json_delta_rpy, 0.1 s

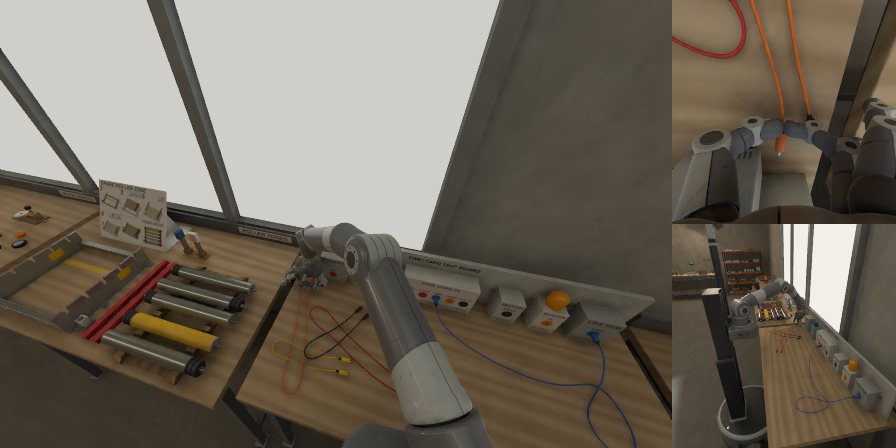R 635 429 19, 1 8 -100, 6 99 8, 0, tips 0 -13 158, 30 108 170, 0 9 158, -30 109 169. Base. Camera 24 176 898, 75 17 -64, 22 -98 0

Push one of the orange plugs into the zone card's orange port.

{"arm": {"position": {"x": -3.3, "y": 0.3, "z": 8.9}, "thumb": {"thumb_x": 0.0, "thumb_y": -2.0, "thumb_z": 1.0}, "index": {"index_x": 0.0, "index_y": -3.0, "index_z": 1.8}, "middle": {"middle_x": 0.0, "middle_y": 3.0, "middle_z": 2.0}, "ring": {"ring_x": 0.0, "ring_y": -1.1, "ring_z": 0.7}}}
